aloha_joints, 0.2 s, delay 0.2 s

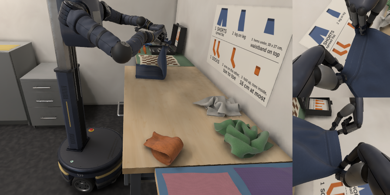R joints 63 27 -82 115 -6 -38 24, 537 104 380, 83 27 -48, -2 89 46, 0, tips 12 37 125, 17 52 126, 6 45 63, -10 43 56, -22 42 51. L joints 30 77 -39 134 23 -36 37, 517 240 384, 62 -2 -79, -65 56 -52, 0, tips 12 -37 124, 17 -53 126, 7 -45 63, -10 -43 56, -22 -41 51. Torso joints 758. Base. Camera 537 -1189 624, -8 89 -45, 99 11 4
[0.522, 1.337, -0.679, 2.339, 0.394, -0.625, 0.646, 0.00, 0.012, -0.037, 0.124, 0.017, -0.053, 0.126, 0.007, -0.045, 0.063, -0.010, -0.043, 0.056, -0.022, -0.041, 0.051, 1.107, 0.465, -1.439, 2.003, -0.103, -0.663, 0.421, 0.00, 0.012, 0.037, 0.125, 0.017, 0.052, 0.126, 0.006, 0.045, 0.063, -0.010, 0.043, 0.056, -0.022, 0.042, 0.051, 0.758, 0.000, 0.000, 0.000]

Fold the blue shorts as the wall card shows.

[0.606, 1.208, -0.751, 2.139, 0.469, -0.561, 0.482, 0.00, 0.019, -0.068, 0.110, 0.023, -0.021, 0.109, 0.007, -0.045, 0.063, -0.010, -0.043, 0.056, -0.021, -0.041, 0.051, 1.092, 0.412, -1.429, 1.797, -0.136, -0.510, 0.437, 0.00, 0.019, 0.068, 0.111, 0.023, 0.020, 0.109, 0.006, 0.045, 0.063, -0.011, 0.043, 0.056, -0.022, 0.042, 0.051, 0.760, 0.000, 0.000, -0.001]
